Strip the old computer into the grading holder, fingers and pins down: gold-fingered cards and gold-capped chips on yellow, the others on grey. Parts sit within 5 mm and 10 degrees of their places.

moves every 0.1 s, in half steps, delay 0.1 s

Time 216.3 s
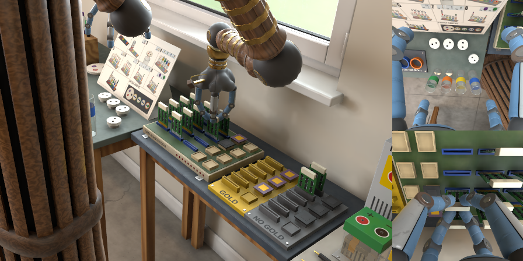C531 R525676574500600500512500599019t500480680i519500680m500518680r482500680e549588474 L437626632500600503600500492195t500610679i610500679m500390679r390500679e461582531

Rt500522486i468500478m500468478r531500478
Rt500534475i453501459m501454460r545499460
Rt500535472i452503456m503453456r546497457
R498488499i457506461m504454457
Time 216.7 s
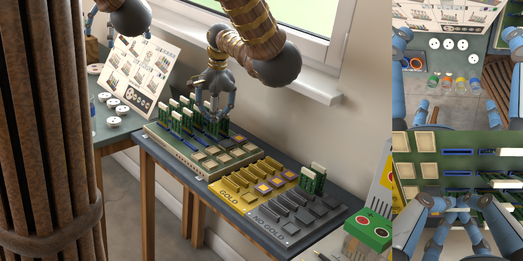C531 R525677574500600500512500599010t500484677i512496676m497513677r487503676e549588474 L437626632500600503600500492195t500610679i610500679m500390679r390500679e461582531

R500480500t500533474i458506462m504455458r545495459
R499472497t500532475i459507463
R500468496
R510468483
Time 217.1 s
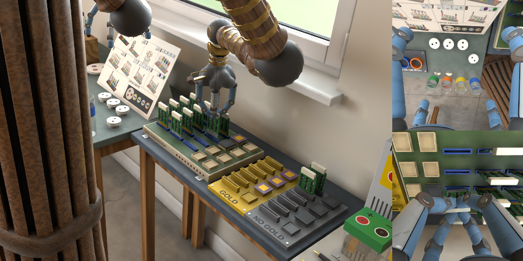C531 R525672574500600500512500599009t500485676i512495675m498513676r487503676e550588474 L437626632500600503600500492195t500610679i610500679m500390679r390500679e461582531

R525472466i458509463r545493459e523494469
R543484444e526496445
R555494428500502500500i459510463m504455458r545492459e524500428
R559500421
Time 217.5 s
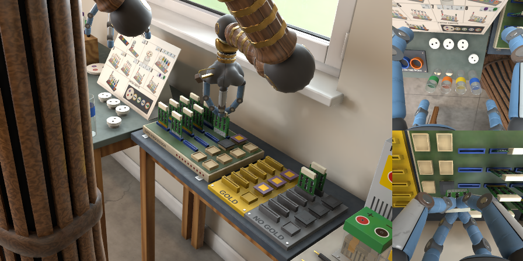C531 R534668563500600501512499599009t500485676i512496675m498513676r487503676e555588461 L437626632500600503600500492195t500610679i610500679m500390679r390500679e461582531

R560502419
R560504419t499532475i459511463r545491459
R559504421498502499500e520486428
R559502424t499532475i459513463r545490458
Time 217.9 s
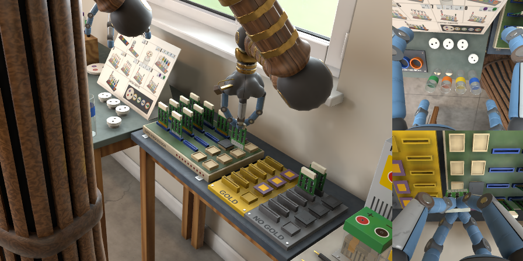C531 R546669547500600501513499599009t500485676i512496675m498513677r487503676e558588446 L437625631500600503600500492195t500610679i610500679m500390679r390500679e461582531

R560500422497502501500
R559500421
R559500421t499532475i459514463m505454457r545489458
R559502421498502499500
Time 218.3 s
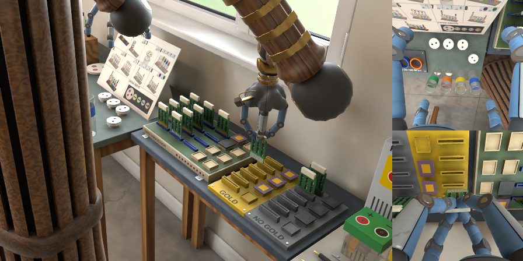C531 R559669530500600501514499599009t500485676i512496675m498513677r487503676e561584428 L437626632500600503600500492195t500610679i610500679m500390679r390500679e461582531

R560500422t499532475i459515463r545488458
R558500423
R559502421t499532474i459516463r545487457
R558502423t499532474
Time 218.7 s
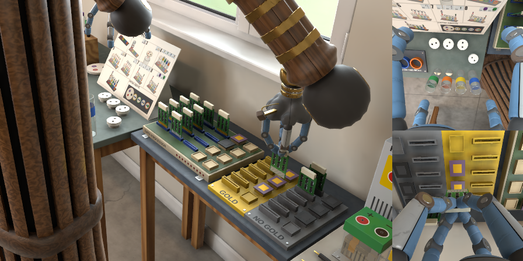C531 R573670512500600501515499599009t500485676i512496675m498513677r487503676e562578412 L437626632500600503600500492195t500610679i610500679m500390679r390500679e461582532

R552504428499502502500t499532474i459517463m506454457r545486457e504472454
R538514448t499532474e505482473
R521524473t499532475i459518463
R507516488t499532475r545485457
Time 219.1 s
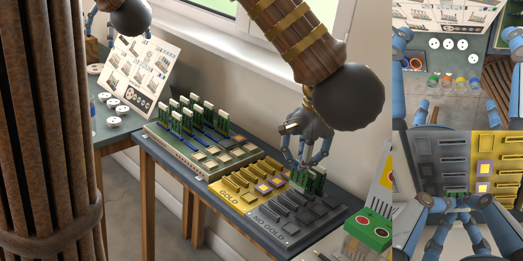C531 R584674498499600500516500599009t500485676i512496675m498513677r487503676e562573401 L437626631500600503600500492195t500610679i610500679m500390679r390500679e461582532

R499502497t498532475i459519463
Rt498532474r545484457
Rt498532474
Rt498532474i460520463
R497502501499500497500t498532474r545483456
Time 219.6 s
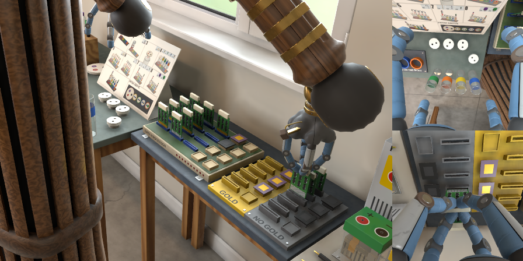C531 R584674498500600500516500599009t500485676i512496676m498513677r487503676e561573400 L437626632500600503600500492195t500610679i610500679m500390679r390500679e461582532

R496506502t498532474i460521463m507454456
R495510501t498532474
R496512500t498528479i465523470m508459464r541481463
R498516499t498528479i466524471m508459465r540480464
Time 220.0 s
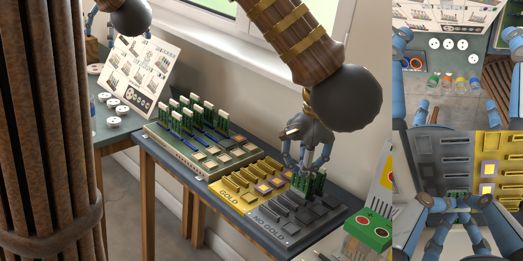C531 R584676498501600500516500599009t500485676i512496676m498513677r487503676e561574401 L437626632500600503600500492195t500610679i610500679m500390679r390500679e461582532

R498518499t498526481i468523473m508461468r538479467
R498516499t498523484i471522478m509465473r534479472
R497512498t498523484
R496506500t498524484
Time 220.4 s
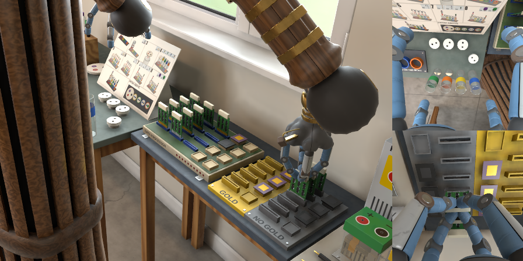C531 R584681498501600500516500599010t500484676i513496676m498514677r486502677e560575402 L437626632500600503600500492195t500610679i610500679m500390679r390500679e461582532

Rt498524484i471522477
Rt498527480i467523472m509461467r538480466
Rt498531477i462522467m508457462r542481461
Rt498525482i466516473m503464471r538486468
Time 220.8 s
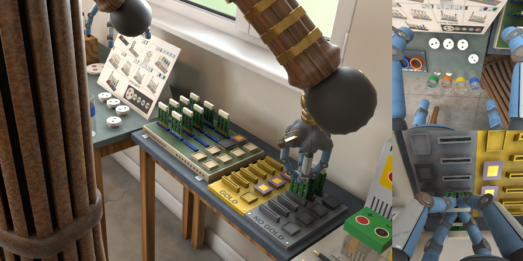C531 R584681498501600500516500599010t500485676i512496676m498513677r487502676e560576402 L437626632500600503600500492195t500610679i610500679m500390679r390500679e461582532

Rt499509495i488507493m503486492r513496492
Rt500499500i501500500m500501500r499500500
Rt500498500i502500500
Rt500498500i502501500m501501500r499499500
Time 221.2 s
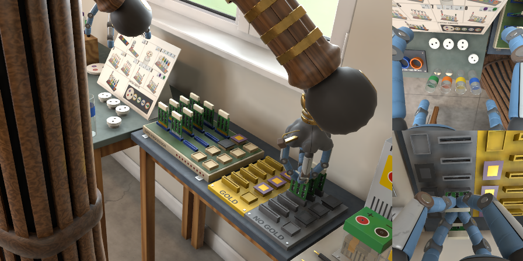C531 R584681498501600500516500599014t500482677i514495676m497515677r484503677e560576402 L437626632500600503600500492195t500610679i610500679m500390679r390500679e461582532

Rt500498499i503502500m501502499r499499499
Rt500497500i504502501m501503500r497499500
Rt500497500m501503500r497499500
R498496499i503501500
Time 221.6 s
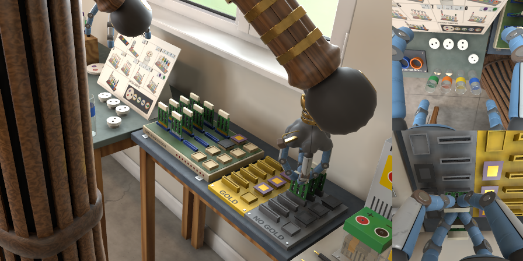C531 R584681498501600500516500599019t500479677i517496677m497518677r482503677e560576402 L437626632500600503600500492195t500610679i610500679m500390679r390500679e461582532

R498480499t500501500i501500500
R497464501t500498501i505501501m501505501r495499501
R490452508t500493501i510502501m502510501r491498501
R482448519t500492501i510503501r491498501
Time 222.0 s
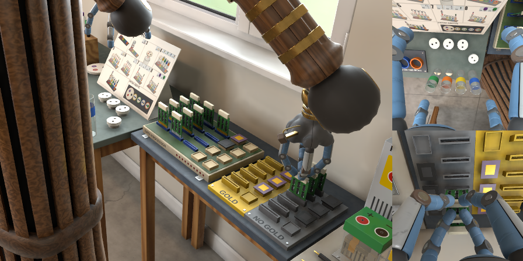C531 R583675499501600500516500599028t500476678i522497677m499523678r477501678e561574401 L437625632500600503600500492195t500610679i610500679m500390679r390500679e461582532

R469464537500492500500t500495501i507502501
R456482555500484500500t500498501m501503501
R448494567500480500500i502501501r498500501
R447502569500476500500
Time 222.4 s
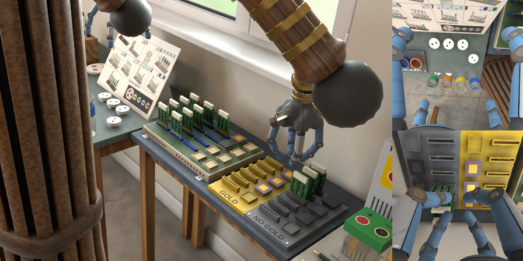C531 R575670510501600500506500600039t500471679i529499678m500529679r471500678e564575409 L437626632500600503600500492195t500610679i610500679m500390679r390500679e461582532

R446506568500472500500m500501500
R446504568500470500500
R447504566500470500500
R447504566502468501500
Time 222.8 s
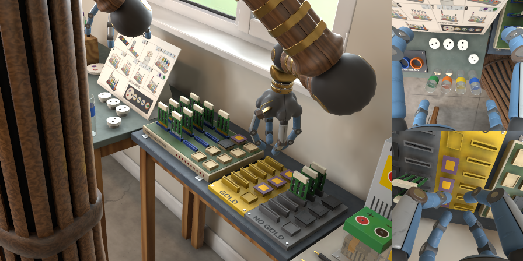C531 R564671525500600499483501599040t500471679i529500679m500530679r470500679e568577425 L437626632500600503600500492195t500610679i610500679m500390679r390500679e461582532

R446504568503468499500
R446504568501468498500
R447506566500468500500e506498583
R446504568502470501500e503496581
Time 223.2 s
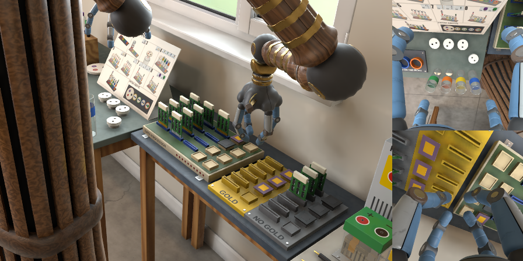C531 R552673541500600499459501591040t500471679i529500679m500530679r470500679e569577442 L437626632500600504600500492195t500610679i610500679m500390679r390500679e461582531

R447504566502474501500
R445506565502476501500
R449512563503478499500
R456522555501482498500
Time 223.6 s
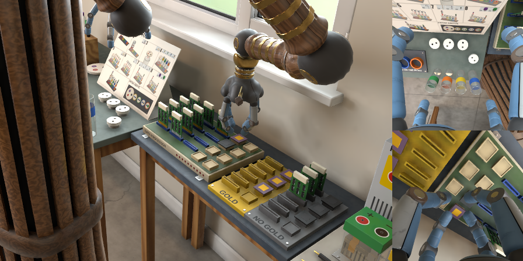C531 R541675556500600500442500581040t500471679i529500679m500530679r470500679e567577459 L437626632500600504600500492195t500610679i610500679m500390679r390500679e461582531

R469542537501490498500
R482558519
R493554508
R497538501
